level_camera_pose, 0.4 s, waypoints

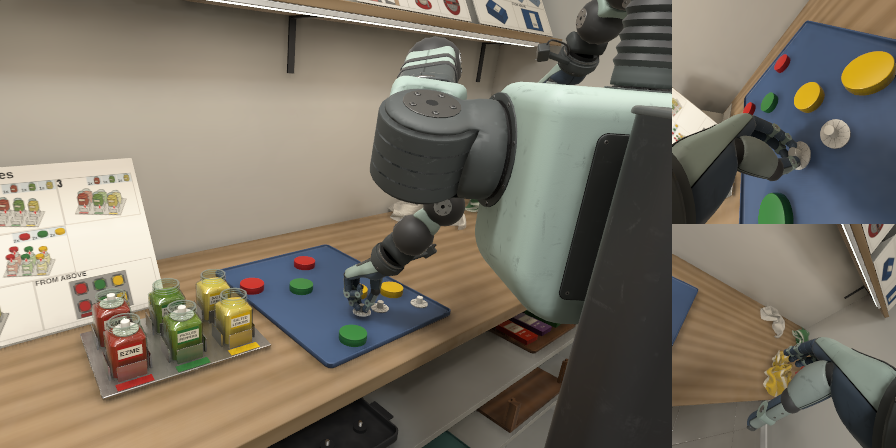R 399 89 908, 0 100 0, -4 0 100, 81, tips 13 -10 103, 18 89 104, 3 90 105, -11 90 102. L 83 453 822, 0 100 -2, 80 -1 -60, 4, tips 12 -30 104, 20 -49 106, 5 -43 104, -9 -34 51. Base. Camera 485, 2 33 94, 100 -7 0
R600522477500600500496500600081t500500500i500500500m500500500r500500500 L521613455500600498580499440004t500500500i500500500m500500500r500500500 B500500500

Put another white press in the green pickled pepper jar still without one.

L508601453500600498580499440000t502493498i499507498m501500500r500499497
